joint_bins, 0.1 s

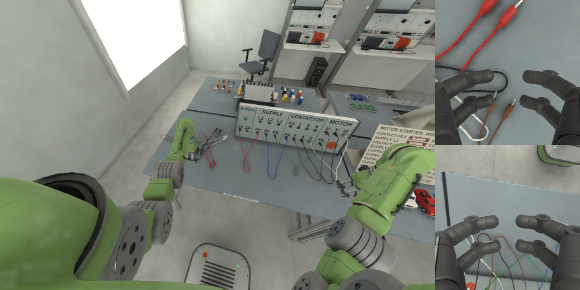R joints 33 1 78 31 124 142 -10, 478 -459 1054, 0 0 -100, -19 98 0, 19, tips 18 -18 131, 18 18 130, -18 18 130, -18 -17 130. L joints 13 23 36 29 45 -112 12, 593 280 896, -4 -15 -99, -98 20 0, 33, tips 19 25 131, 18 -24 131, -18 -25 131, -18 24 130. Torso joints 815. Base. Head 14 50. Camera 108 18 1658, 62 16 -77, 25 -97 0

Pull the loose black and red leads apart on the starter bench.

128 128 128 128 128 128 128 40 128 128 128 128 128 128 128 128 128 128 128 128 128 134 118 124 126 135 123 57 128 127 128 128 130 128 128 130 128 128 126 128 128 128 128 128 128 128
